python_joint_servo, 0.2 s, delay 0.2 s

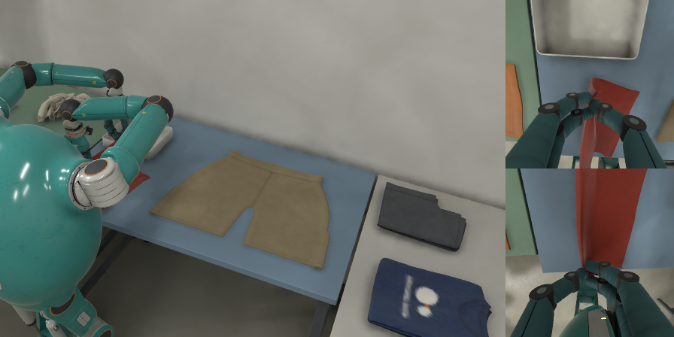R joints 109 14 -84 105 -85 77 11, 265 119 935, 1 -1 -100, 19 -98 1, 0, tips 0 -11 145, 12 2 145, -12 -1 145. L joints 85 53 -69 93 -92 89 -22, 497 164 935, -1 1 -100, 18 -98 -1, 0, tips 0 7 145, 12 -5 147, -12 1 144. Torso joints 477. Base. Camera -746 -1059 2093, 71 36 -60, 51 -85 9
right.servo_j([1.908, 0.252, -1.465, 1.839, -1.490, 1.350, 0.197])
right.gripper.move(0.000)
right.move_thumb(0.000, -0.011, 0.145)
right.move_index(0.012, 0.002, 0.145)
right.move_middle(-0.012, -0.001, 0.145)
left.servo_j([1.490, 0.918, -1.206, 1.617, -1.599, 1.556, -0.378])
left.gripper.move(0.000)
left.move_thumb(0.000, 0.007, 0.145)
left.move_index(0.012, -0.005, 0.147)
left.move_middle(-0.012, 0.001, 0.144)
torso.move(0.477)
base.move(0.000, 0.000, 0.000)

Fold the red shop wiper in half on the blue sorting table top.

right.servo_j([1.906, 0.240, -1.469, 1.833, -1.495, 1.346, 0.200])
right.move_thumb(0.000, 0.001, 0.139)
right.move_index(0.012, -0.007, 0.141)
right.move_middle(-0.012, -0.007, 0.141)
left.servo_j([1.488, 0.920, -1.207, 1.618, -1.601, 1.554, -0.378])
left.move_thumb(0.000, -0.005, 0.139)
left.move_index(0.012, 0.006, 0.142)
left.move_middle(-0.012, 0.006, 0.141)
